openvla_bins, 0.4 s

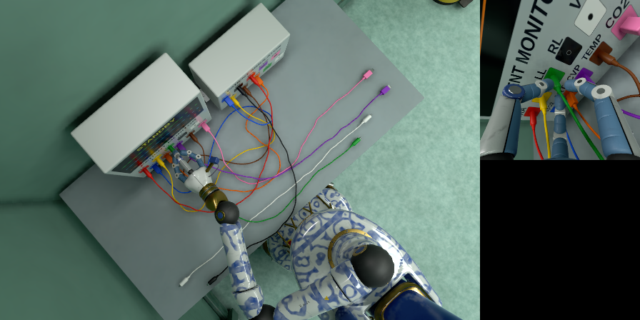R -197 -13 1166, -63 -68 36, 20 31 93, 19, tips 0 -19 146, 14 8 146, -14 8 146. Base. Camera 1274, 0 -8 -100

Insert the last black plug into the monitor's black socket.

141 143 122 128 128 128 46 128 129 128 127 128 128 130 127 128 128 128 128
